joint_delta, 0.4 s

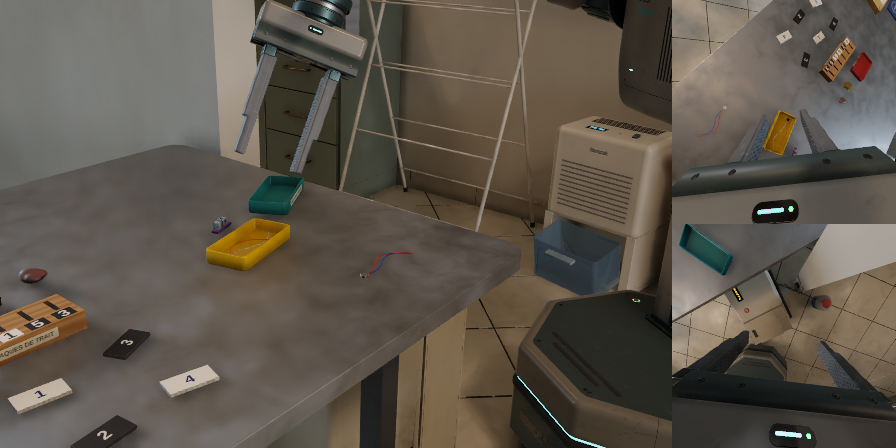R joints 108 28 -94 81 105 -97 54, 672 -161 183, 0 0 -100, 0 -100 0, 128. L joints 112 19 -123 54 96 -69 118, 882 291 147, 40 25 -88, 92 -14 38, 60. Torso joints 460. Camera 1034 1140 414, -24 -89 -38, -96 26 1

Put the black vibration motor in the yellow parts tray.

done
